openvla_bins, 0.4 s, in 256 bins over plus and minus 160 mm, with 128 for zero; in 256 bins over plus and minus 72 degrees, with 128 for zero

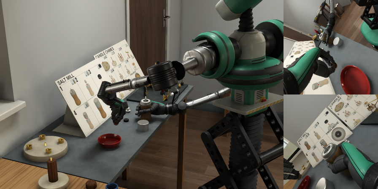R -13 83 2068, -81 31 -50, -59 -34 73, 0, tips 15 36 121, 20 58 123, 5 40 115, -12 51 120, -28 93 108. L -116 115 1885, -19 82 54, -60 34 -73, 8, tips 15 -34 124, 23 -58 125, 6 -55 125, -10 -42 56, -22 -42 51. Base. Camera 899, 0 -93 -37

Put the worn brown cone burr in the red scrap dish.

128 128 128 128 128 128 0 128 128 128 128 128 128 128 128 128 128 128 128 128 128 128 107 154 106 132 130 133 0 128 128 128 128 128 128 128 128 128 128 128 128 128 128 128 128 128 128
